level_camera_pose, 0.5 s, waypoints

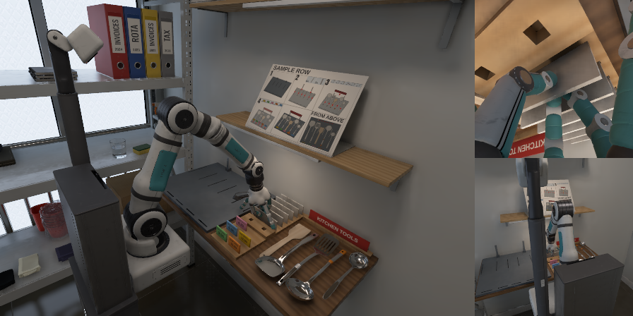R 154 710 983, 25 96 10, 73 -26 64, 2, tips 0 -8 145, 103 -33 138, 6 7 147, -6 8 147, -101 -33 139. Base. Camera 748, 2 41 91, 100 -6 0
R539677496525596510573474564002t500500500i500500500m500500500r500500500l500500500 B500500500

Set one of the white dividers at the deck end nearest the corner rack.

R536673496525596511572474565000t500514491i497501502m490487489r509488491l509503505
